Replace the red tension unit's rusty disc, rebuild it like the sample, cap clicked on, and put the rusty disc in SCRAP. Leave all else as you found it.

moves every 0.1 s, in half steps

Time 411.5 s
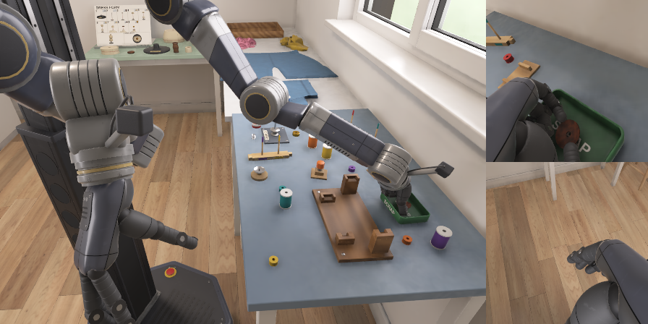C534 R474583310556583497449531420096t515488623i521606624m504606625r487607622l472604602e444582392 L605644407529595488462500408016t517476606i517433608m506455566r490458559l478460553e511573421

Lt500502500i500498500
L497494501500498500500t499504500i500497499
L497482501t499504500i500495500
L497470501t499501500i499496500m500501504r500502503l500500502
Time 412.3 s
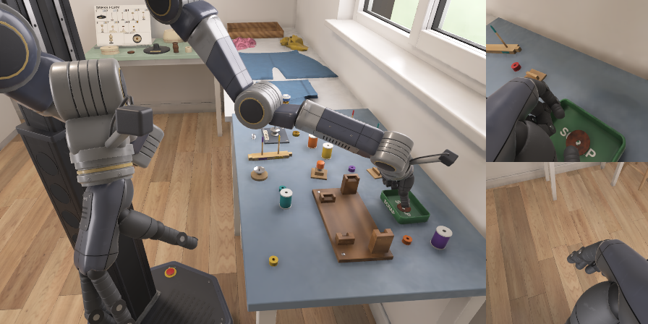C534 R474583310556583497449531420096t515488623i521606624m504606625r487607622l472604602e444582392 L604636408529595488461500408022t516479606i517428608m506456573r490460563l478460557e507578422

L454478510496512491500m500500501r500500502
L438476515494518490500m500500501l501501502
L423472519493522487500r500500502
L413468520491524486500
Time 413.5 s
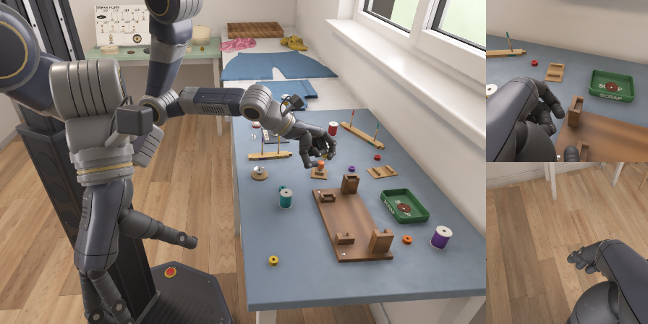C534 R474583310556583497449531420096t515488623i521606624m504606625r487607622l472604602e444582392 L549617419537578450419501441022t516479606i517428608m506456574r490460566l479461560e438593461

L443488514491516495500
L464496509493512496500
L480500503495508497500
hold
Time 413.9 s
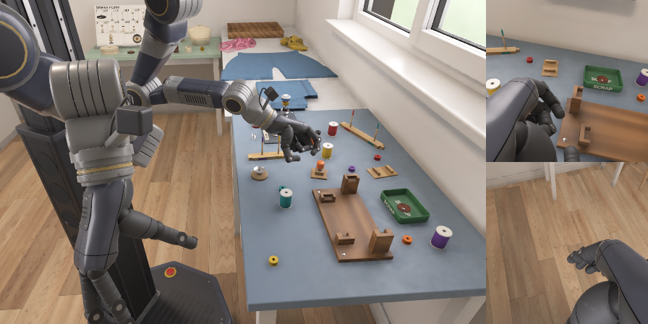C534 R474583310556583497449531420096t515488623i521606624m504606625r487607622l472604602e444582392 L540615421534574443414500449022t516479606i517428608m506456574r490460566l479461560e427587468

hold
hold
hold
B498501500
B491504500
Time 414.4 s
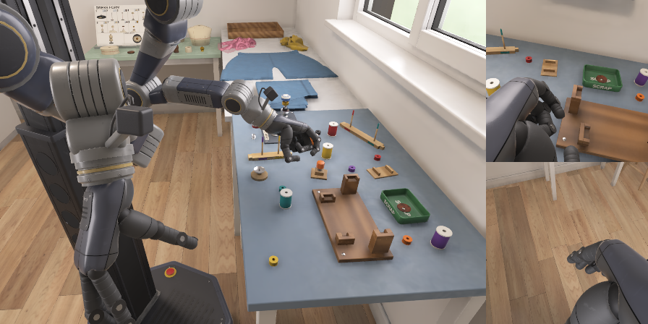C534 R474583310556583497449531420096t515488623i521606624m504606625r487607622l472604602e444582392 L540615421534574442414500449022t516479606i517428608m506456574r490460566l479461560e427587468

B479509500
B465514500
B455518500
B448521500
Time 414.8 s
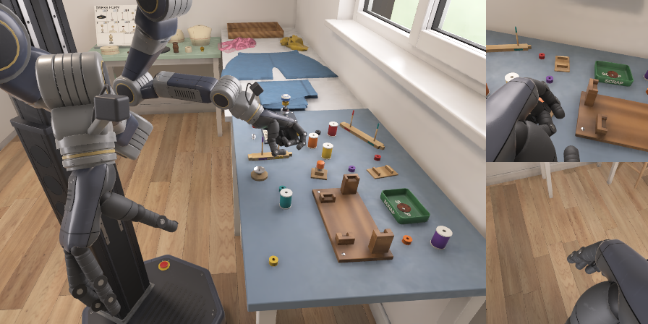C534 R464583320556583497449532420096t515488623i521606624m504606625r487607622l472604602e433582402 L529615431534574443414500449022t516479606i517428608m506456574r490460566l479461560e416587479

B446522500
B447522500
B452520500
L502502496 B460516500
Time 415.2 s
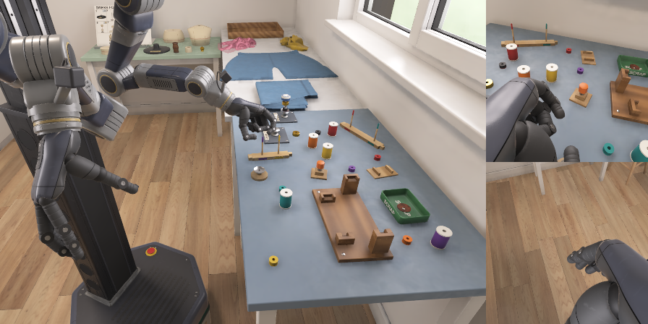C534 R446583339556583497449531420096t515488623i521606624m504606625r487607622l472604602e416582420 L511615450534574442414500449022t516479606i517428608m506456574r490460566l479461560e399587497

B471511501
B484507501
hold
hold
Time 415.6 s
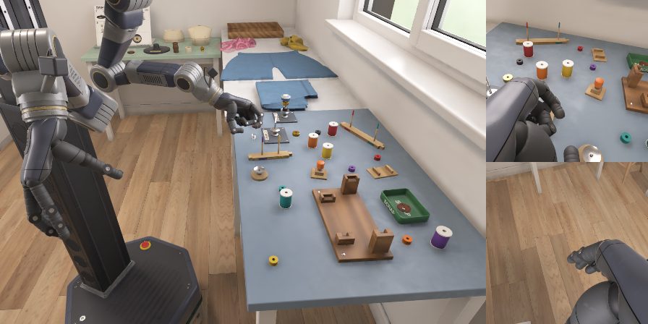C534 R439582346556583497449531420096t515488623i521606624m504606625r487607622l472604602e410582427 L505615457535574442414500449022t516479606i517428608m506456574r490460566l479461560e393587504

hold
hold
hold
hold
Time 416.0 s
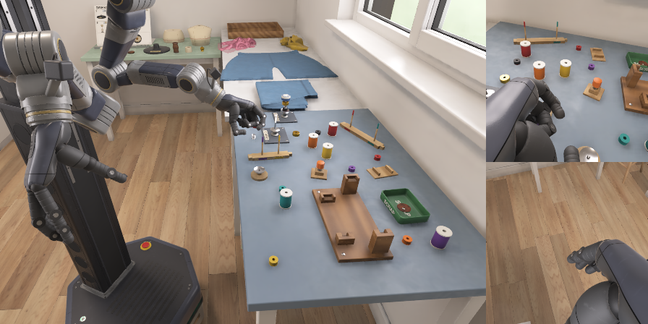C534 R440583345556583497449531420096t515488623i521606624m504606625r487607622l472604602e410582427 L506615456534574442414500449022t516479606i517428608m506456574r490460566l479461560e393587503

hold
hold
hold
hold
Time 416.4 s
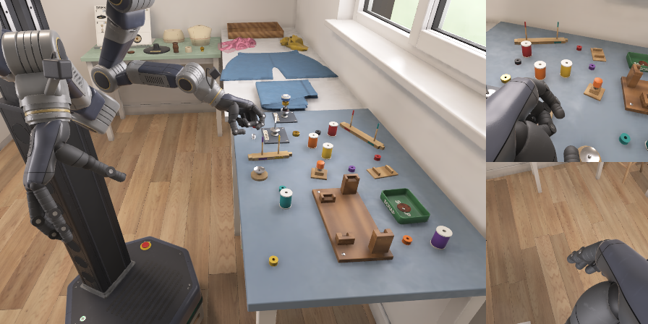C534 R440583345556583497449531420096t515488623i521606624m504606625r487607622l472604602e410582427 L506615456534574442414500449022t516479606i517428608m506456574r490460566l479461560e393587503

L500502496504502502500t500504500i500496500
L502508492509504505500
L508526484514506507500
L514546478518506509500
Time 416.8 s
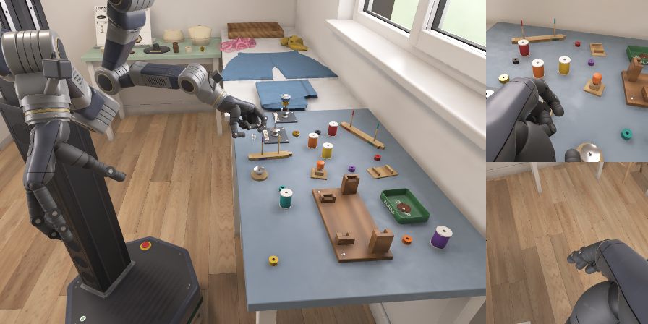C534 R440583345556583497449531420096t515488623i521606624m504606625r487607622l472604602e410582427 L507618455530579446413500451027t516482606i516424608m506456574r490460566l479461560e397589502

L515556476520506510500
L514558478520506510500
L509546482514506507500
L503530490509504505500
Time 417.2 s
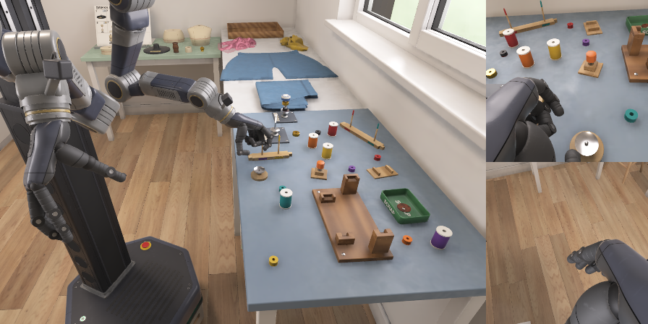C534 R440583345556583497449531420096t515488623i521606624m504606625r487607622l472604602e410582427 L510631450522587456411500455028t516483606i516424608m506456574r490460566l479461560e405593498

L499514497505502503500
L498504499
hold
hold
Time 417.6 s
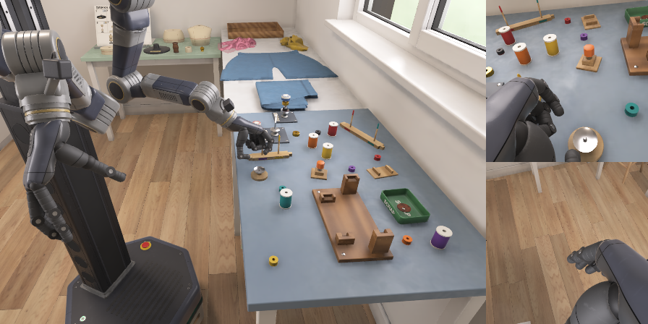C534 R440583345556583497449531420096t515488623i521606624m504606625r487607622l472604602e410582427 L510633450520588458410500456028t516483606i516424608m506456574r490460566l479461560e406594497

L501508494t500498500i500502500
L504518488i500503499r500500499
L505528482i500502500r500499500
L507532479t500498499i500502499r500500499
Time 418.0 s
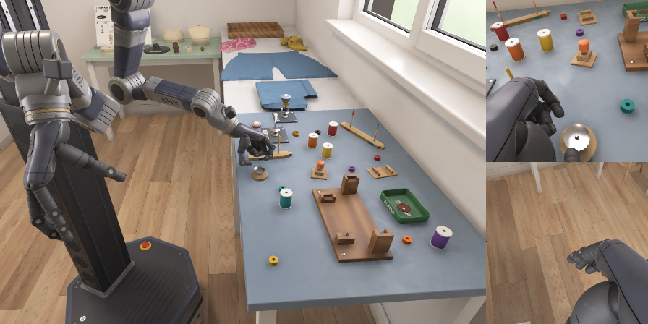C534 R440583345556583497449531420096t515488623i521606624m504606625r487607622l472604602e410582427 L511638447520588458410500456025t516481606i516426608m506456574r490460566l479461560e407595496

L505530482t500499500i500499500r499500500
L501524489i500499500
L500512496i500499500
hold
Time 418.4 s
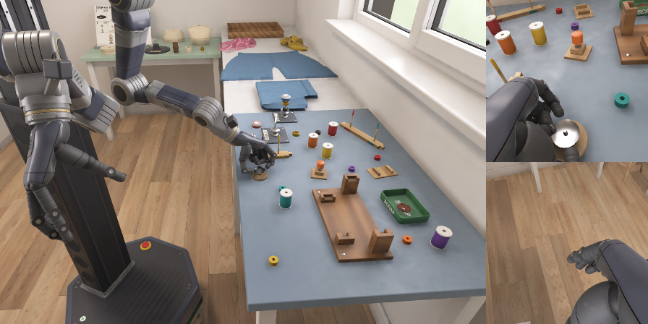C534 R440583345556583497449531420096t515488623i521606624m504606625r487607622l472604602e410582427 L512642445521588458410500456024t516480606i517425607m506456574r490460566l479461560e409595495

Lr501500500
hold
Lt501496500i500504500
Lt501495500i500505500
hold
Li500505501
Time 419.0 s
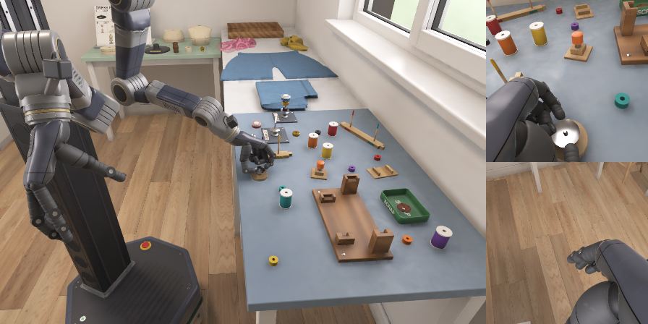C534 R440583345556583497449531420096t515488623i521606624m504606625r487607622l472604602e410582427 L512642445520588458410500456017t517476606i517430607m506456574r490460566l479461560e409595495

Lt500499500i500505501
Li500499500
Lt500500499i500501498
Lt500498499i501503498m500500497r500500498l500500498
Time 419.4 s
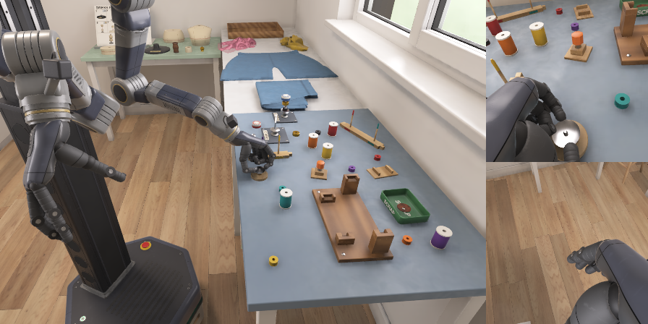C534 R440583345556583497449531420096t515488623i521606624m504606625r487607622l472604602e410582427 L512642445520588458410500456017t517475606i517431608m506456574r490460566l479461560e409595495

Lr500500497
L498490499t500497499i500504499m500500497l501500497
L498480499t500496499i500505499m500500497r500500497
L498474499500498500500t500497499m500500497r500500497l501499498
